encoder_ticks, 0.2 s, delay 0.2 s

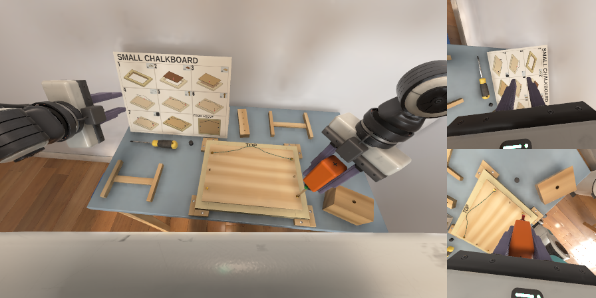R joints 80 72 -83 132 97 -85 -59, 307 -237 169, -10 17 -98, -88 -47 1, 42. L joints 23 74 -31 141 24 -66 -25, 502 296 251, 85 0 -52, 52 -1 85, 30. Torso joints 392. Base. Head 0 57. Camera 141 0 568, 55 0 -84, 0 -100 0
2964,2870,1108,3548,3149,1082,1379,42,2311,2894,1693,3648,2321,1296,1765,30,392,0,0,2048,2049,2695

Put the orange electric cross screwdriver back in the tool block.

3005,2935,1160,3531,3224,994,1207,32,2309,2895,1693,3648,2320,1298,1766,30,393,0,0,2048,2050,2695
